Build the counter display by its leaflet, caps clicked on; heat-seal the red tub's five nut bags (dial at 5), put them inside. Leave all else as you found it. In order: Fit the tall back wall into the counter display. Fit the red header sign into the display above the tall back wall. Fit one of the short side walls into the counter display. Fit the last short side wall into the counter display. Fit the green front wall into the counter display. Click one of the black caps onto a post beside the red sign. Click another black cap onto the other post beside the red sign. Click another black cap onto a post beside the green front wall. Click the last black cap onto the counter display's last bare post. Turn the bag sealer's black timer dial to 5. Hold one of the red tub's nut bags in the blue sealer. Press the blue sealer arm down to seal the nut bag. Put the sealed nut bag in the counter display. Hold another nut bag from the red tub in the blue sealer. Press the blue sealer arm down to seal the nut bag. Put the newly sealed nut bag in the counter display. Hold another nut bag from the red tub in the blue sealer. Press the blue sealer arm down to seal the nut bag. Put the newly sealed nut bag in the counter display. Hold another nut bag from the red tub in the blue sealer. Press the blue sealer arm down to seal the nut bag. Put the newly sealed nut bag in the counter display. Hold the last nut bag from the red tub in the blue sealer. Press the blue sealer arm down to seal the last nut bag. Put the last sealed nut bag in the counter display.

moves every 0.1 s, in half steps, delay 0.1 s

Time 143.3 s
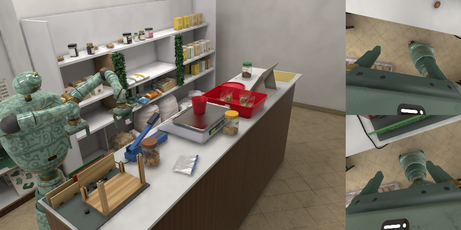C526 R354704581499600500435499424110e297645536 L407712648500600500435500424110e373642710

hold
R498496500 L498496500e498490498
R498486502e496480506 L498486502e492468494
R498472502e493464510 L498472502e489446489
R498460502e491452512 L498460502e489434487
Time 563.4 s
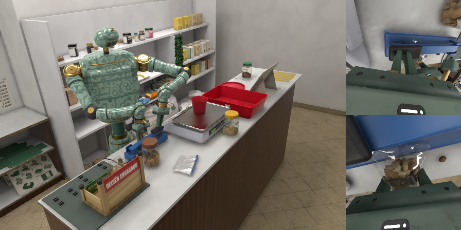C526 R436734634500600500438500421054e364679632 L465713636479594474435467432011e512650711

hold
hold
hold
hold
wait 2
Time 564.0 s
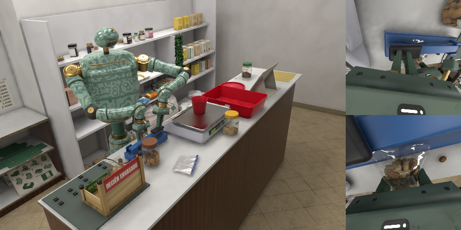C526 R436734634500600500438500421054e364679632 L465713636479594474435467432011e512650711

hold
hold
hold
hold
hold
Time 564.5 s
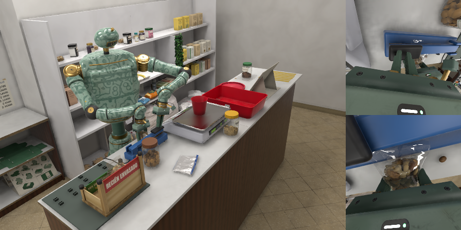C526 R436734634500600500438500421054e364679632 L465713636479594474435467432011e512650711

L502506502
L500492502
L498472500
L494446496
L493430490
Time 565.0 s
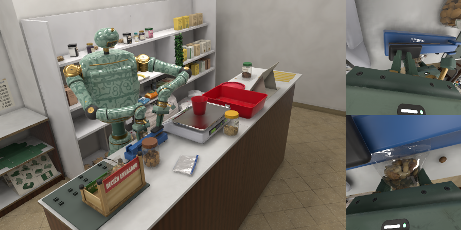C526 R437734634500600500438500421054e364679632 L464709635479594474435467432012e513647711

L487426483
L485426481
L485424481
L487422483
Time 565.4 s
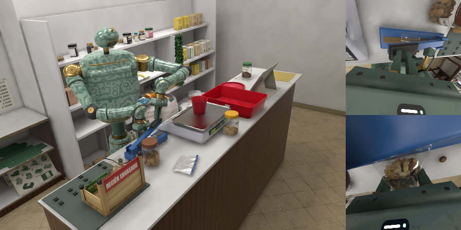C526 R437734634500600500438500421054e364679632 L462693632479595475435467431012e513641706

L491432487
L494448492
L496470496
hold
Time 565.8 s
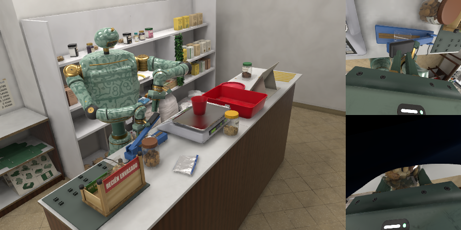C526 R437734634500600500438500421054e364679632 L460681630479594474435467431012e512636703

hold
hold
hold
R483490515494500494500
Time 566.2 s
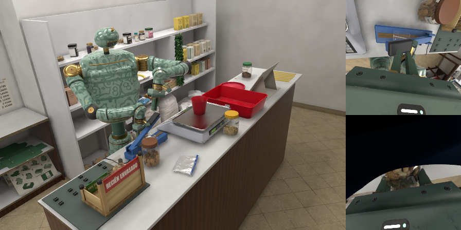C526 R437734634500600500438500421054e364679632 L460680630479594474435467431012e512636703

R464480528491500487500
R456468532485500479500
R458460530479498475500 L498498502
R471458520480492473500
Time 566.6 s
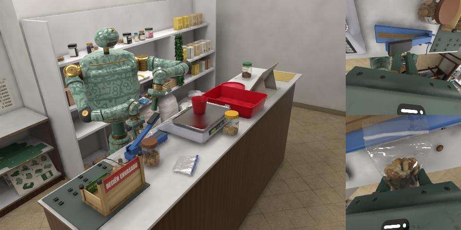C526 R429728639514598489439500421054e351683629 L460680630479594474435467431012e512636703

R486460507484484473500
R496460498486480473500
R498460492484480471500
R501458490484480471500
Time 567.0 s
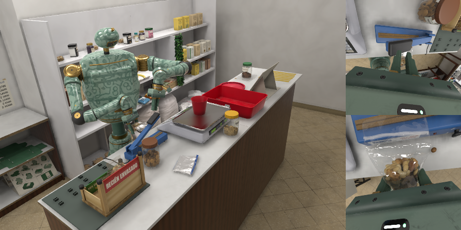C526 R427719640536591481449502414054e340685626 L460680630479594474435467431012e513636703

R501456490484478471500
R505454488484478471500
R509456486486480471500
R513460489490480471500
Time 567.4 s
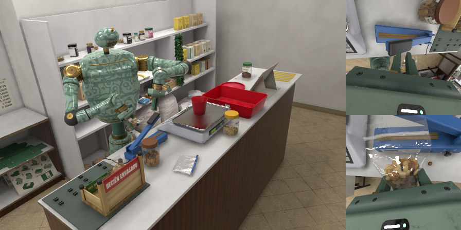C526 R428710637557579478464501407054e330683623 L460680630479594474435467431012e513636703

R513466491494478470500 L500496500
R512470493498476468500 L500472500
R512472493498476468500 L498444500500500498503
R512472493500478468500 L488424499
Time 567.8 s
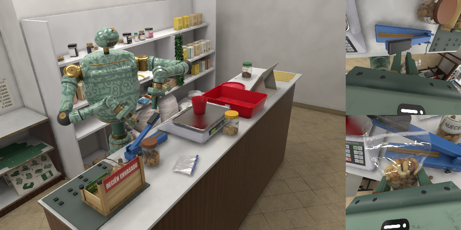C526 R431704635576564487480504402054e320681621 L460675630480594474435467431015e512633702

R512470493500478468500 L478418499502504496515
R514470493500478468500 L472434500506516492500
R515472491500476468500 L468456500511526487516
R517472491500476468500 L462472500513530485500
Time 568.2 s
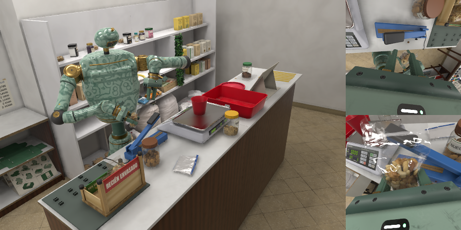C526 R434697634590544501498507400054e313678620 L455661629483596480427474437046e509623695

R515470489500478468500 L458476498511530485515
R515470491500478468500 L454476497511530485500
R515470491500478468500 L454478499513530483515e455470439
R515468491500478468500 L454478499513530483500e451466443
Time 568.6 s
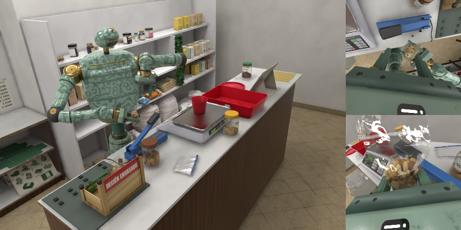C526 R437691631596523516515504401054e313670614 L445656629491599492412488454077e501616682

R513468491500478470500 L456478497511530485508e453468451
R508474492499482474500 L464482498509524488500e460470464
R506480496501486482500 L474486501506516492500
R502488500501492490500 L486492501502508496500
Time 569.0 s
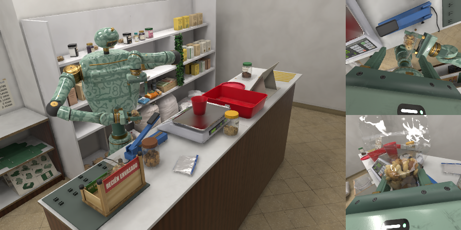C526 R439686629596505528528500404054e319657608 L438652628499600500405499469085e493609674

hold
hold
L500500502500500500500
hold
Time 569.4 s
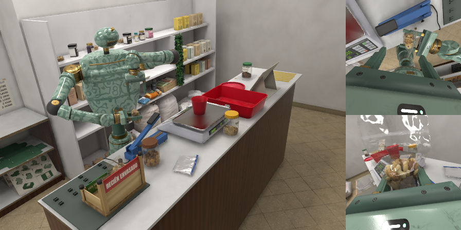C526 R439686629596503529529500404054e319657608 L437652628500600500404500471085e492609674

hold
L500498500
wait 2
L498504502
L488522497
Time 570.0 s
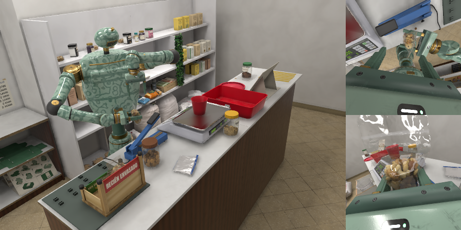C526 R439686629596503529529500404054e319657608 L437652628500600500404500471085e492609674

L478542495
L474558495
L476564495
L486558497e497548486
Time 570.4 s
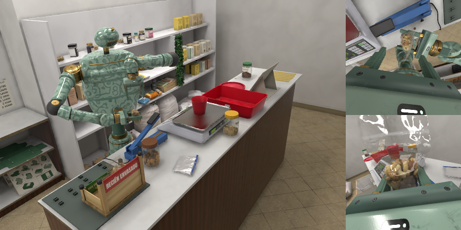C526 R439686629596503529529500404054e319657608 L433662627500600500404500471085e490616670

L494544500500500500460
L498524500500500500460
L496506500498500502460
L498500502498500502460
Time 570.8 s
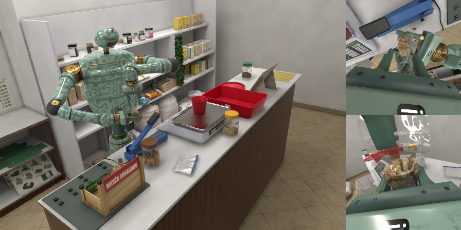C526 R439686629596503529529500404054e319657608 L432670626500600500404500471030e490621668

L500500502500500500476
hold
hold
hold
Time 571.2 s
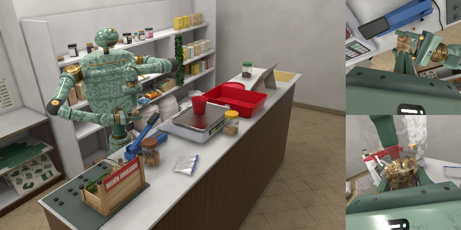C526 R439686629596504529529500404054e319657608 L432670626500600500404500471002e490621669

hold
R500500502500500500540
R500500502500500500540
R500498500500500500540
